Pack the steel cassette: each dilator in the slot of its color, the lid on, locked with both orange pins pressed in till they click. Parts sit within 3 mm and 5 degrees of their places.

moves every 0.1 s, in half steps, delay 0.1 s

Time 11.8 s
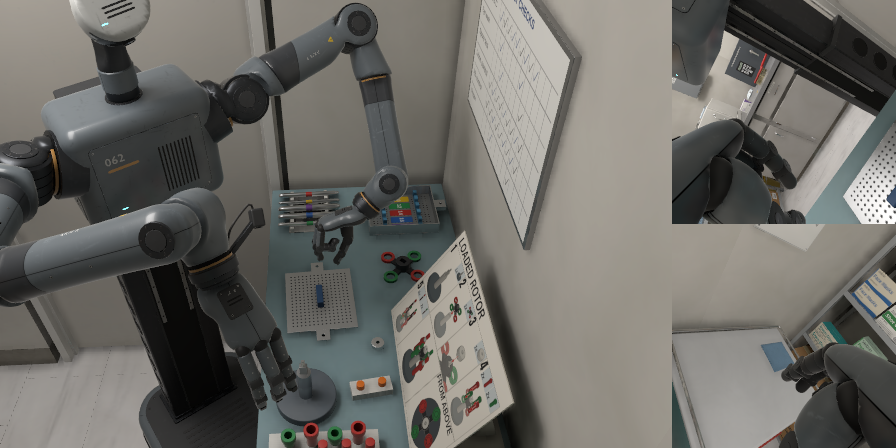C543 R469682375500600501558500419096t517487622i529606623m506607625r482607621e367655389 L488750492482591462598516492009t517472623i525435625m506457575r487460567e504649564

L462502591513534494500
L464506595515536494500
L466510596513536494500
L468514596513534492500
L472520597513534492500
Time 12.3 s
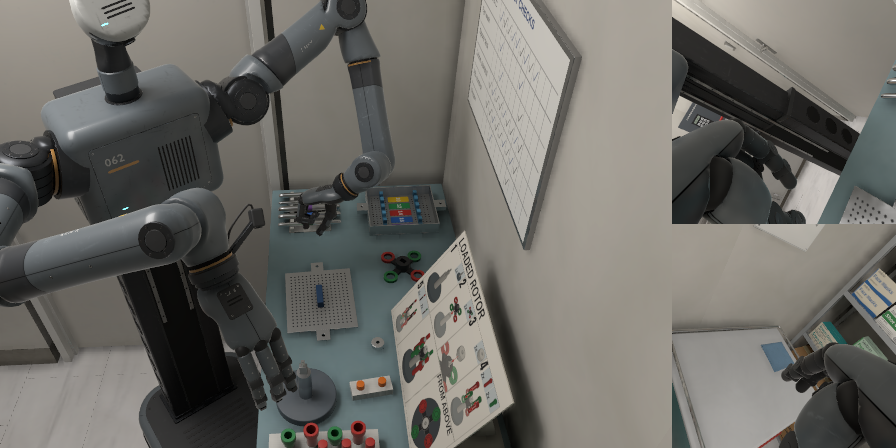C543 R469682375500600501558500419096t517487622i529606624m506607625r482607621e367655389 L479751518478595479592513463009t517472623i525435625m506457575r487460567e498640567

L476526595512534492500
L482532594510534489500
L486536593510534488500
L493542592508534487500
L497546593506534487500
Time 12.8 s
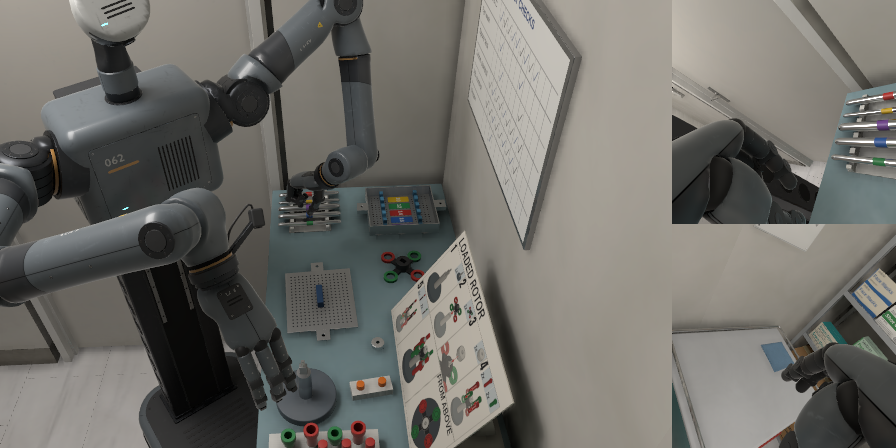C543 R469682375500600501558500419096t517487622i529606624m506607625r482607621e367655389 L473759545484599496577510437009t517472623i525435625m506457575r487460567e497637566

L499548591504532487500
L499550589502534486500
L498552585498536486500
L499552579496534487500
L497546568495532491500
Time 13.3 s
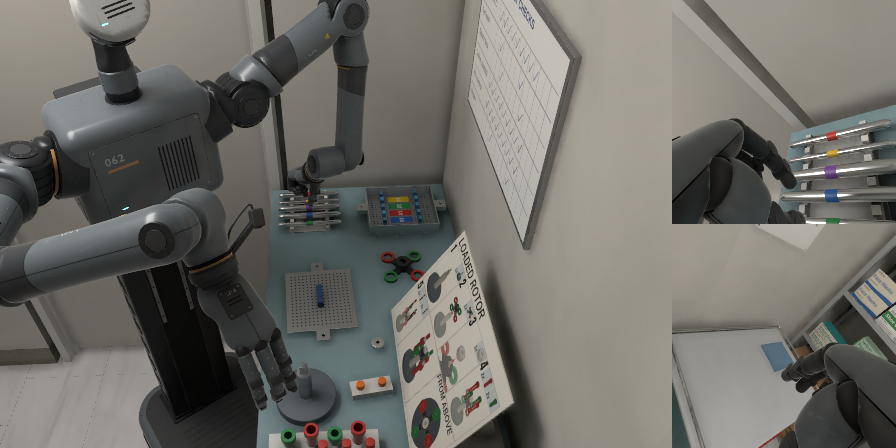C543 R469682375500600501558500419096t517487622i529606624m506607625r482607621e367655389 L473772570496600501554503416009t517472623i525435625m506457575r487460567e500643567

L492540558495530495500
L493530541494522497500
L495520528496516497500
L495510515
L497504504500502500500
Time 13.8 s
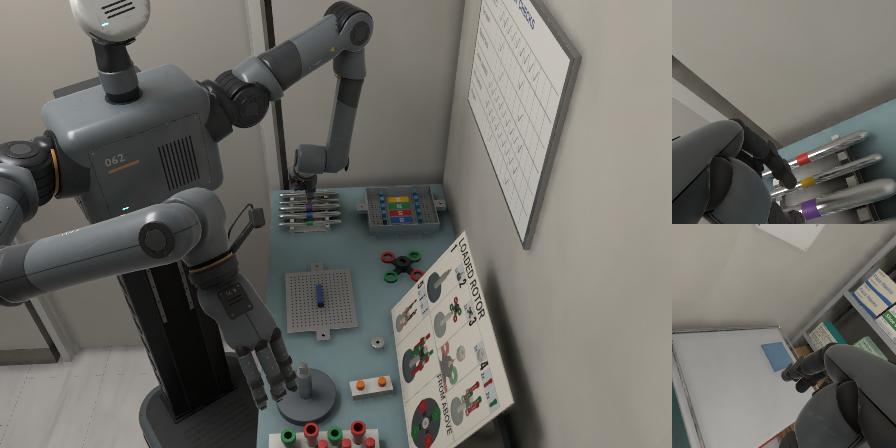C543 R469682375500600501558500419096t517487622i529606623m506607625r482607621e367655389 L472782584500600497533497406009t517472623i525435625m506457575r487460567e502651568

hold
hold
L500508498
L500516498
L500524498
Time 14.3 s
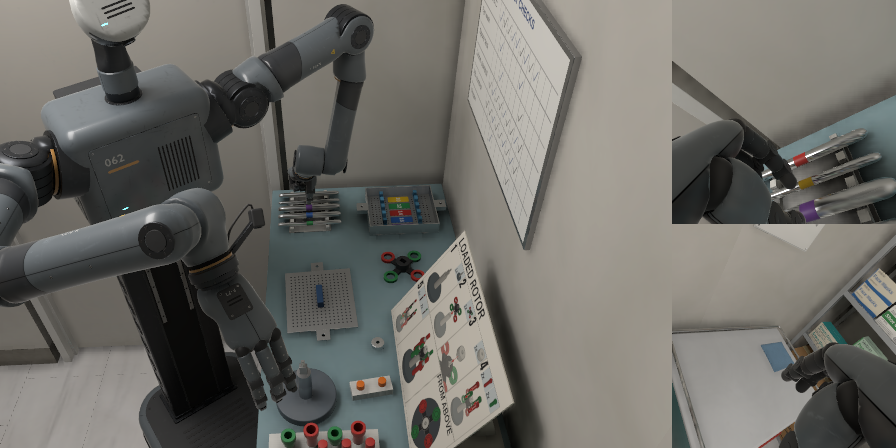C543 R469682375500600501558500419096t517487622i529606624m506607625r482607621e367655389 L472784584500600497532497405009t517472623i525435625m506457575r487460567e502653569

L500530498
L498530498
L500526498500502500500
L500520500
L500512500
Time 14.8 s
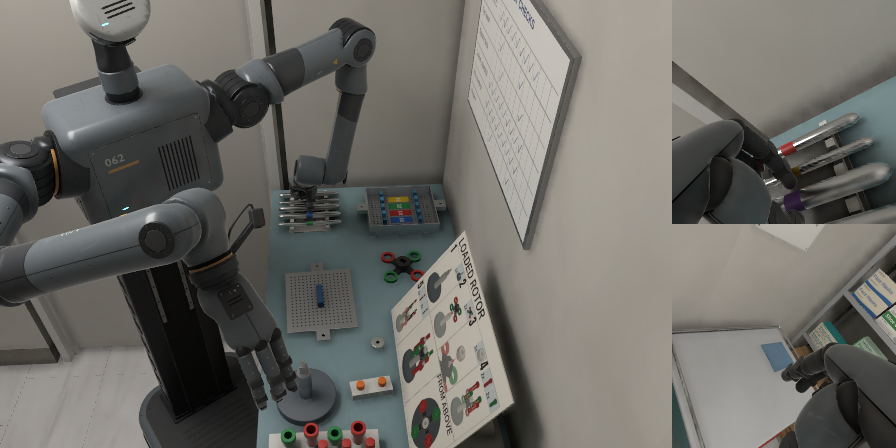C543 R469682375500600501558500419096t517487622i529606624m506607625r482607621e367655389 L472791584500600497531497405009t517472623i525435625m506457575r487460567e504661569

L500506500
Le506506491
Lt499501500
hold
hold
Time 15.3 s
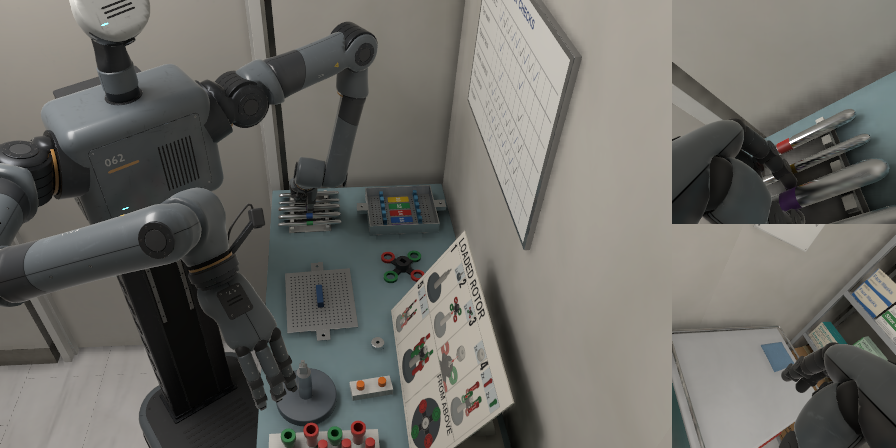C543 R469682375500600501558500419096t517487622i529606623m506607625r482607621e367655389 L472792584500600497531497405008t517471623i525436625m506457575r487460567e505663568

hold
hold
Lt500499500i500502500
Lt500496500i500504500
Li500504500
Lt500496500i500505500
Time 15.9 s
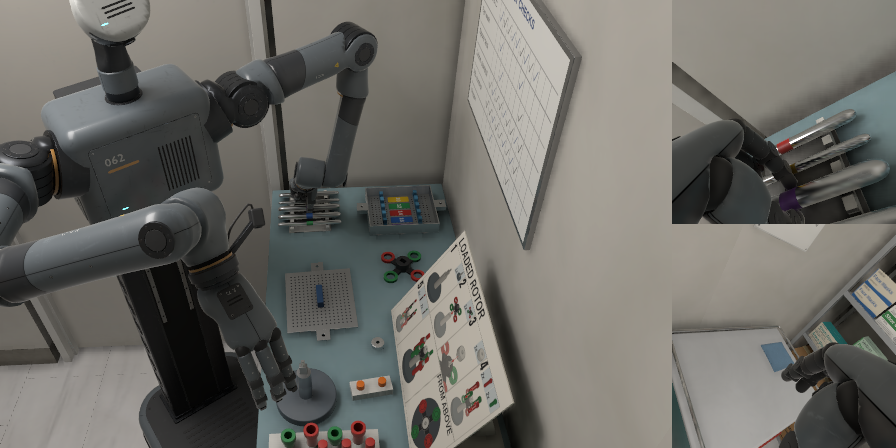C543 R469682375500600501558500419096t517487622i529606624m506607625r482607621e367655389 L472792584500600497531497405007t517470623i525437625m506457575r487460567e505663568

Lt501498499i500503499r500500499
Lt501494498i500507497m500500498r500500497
Lt501489496i499511495m500500497
Lt501488497i499512496m500500497r500500497
Lm500500497r500500497
L498496500m500500497r500500497
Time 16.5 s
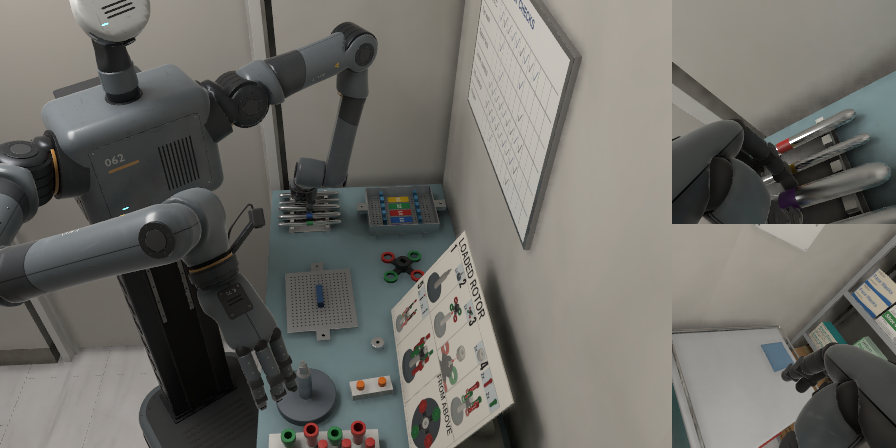C543 R469682375500600501558500419096t517487622i529606624m506607625r482607621e367655389 L472792584500600497531497405003t516468623i525440624m506457572r487460564e505663568

L498492500m500500497r500500497
L500480500m500500497r500500497
L502464500
L507448497t503489497m500500497r500499497
L517440495498498500500
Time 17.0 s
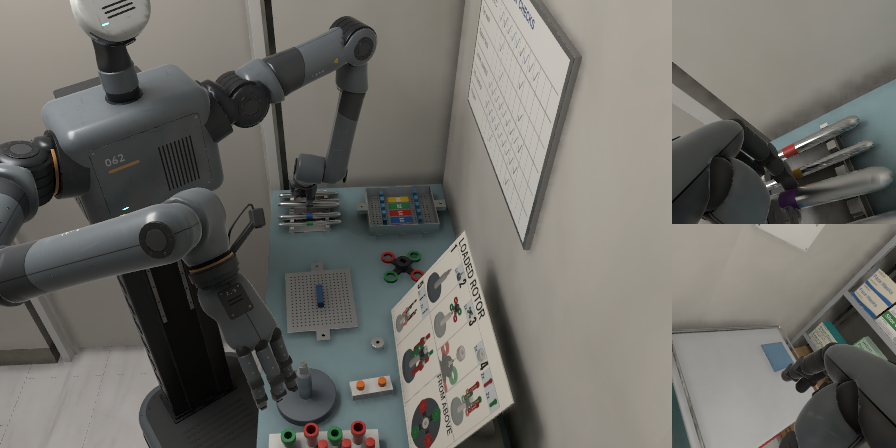C543 R469682375500600501558500419096t517487622i529606623m506607625r482607621e367655389 L472788584500600497531497405003t515468623i525440625m506457567r487460559e504658568

L540450490494498501500
L563468484490500500500m500499498r500499499
L583484479486498500500
L595494479484498499500
L601498478482498499500
